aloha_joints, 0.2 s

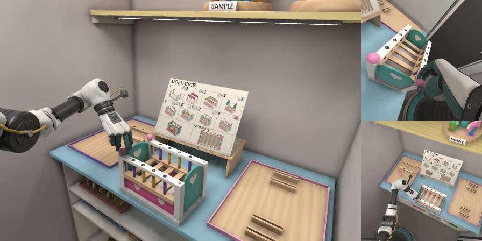R joints 45 -4 46 -36 -108 114, 538 -294 179, 0 0 -100, -46 -89 0, 17, tips 8 29 124, 24 60 125, 5 64 126, -10 43 56, -22 42 51. Torso joints 440. Base. Camera -99 -637 601, 90 19 -40, 22 -97 3
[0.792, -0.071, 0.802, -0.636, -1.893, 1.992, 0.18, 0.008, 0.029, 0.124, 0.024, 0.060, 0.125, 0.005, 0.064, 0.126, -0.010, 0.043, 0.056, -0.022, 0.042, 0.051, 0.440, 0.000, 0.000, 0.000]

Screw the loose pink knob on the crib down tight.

[0.793, -0.072, 0.798, -0.633, -1.897, 2.001, 0.27, 0.011, 0.023, 0.124, 0.024, 0.067, 0.125, 0.005, 0.071, 0.126, -0.010, 0.043, 0.057, -0.021, 0.041, 0.051, 0.440, 0.000, 0.000, 0.001]
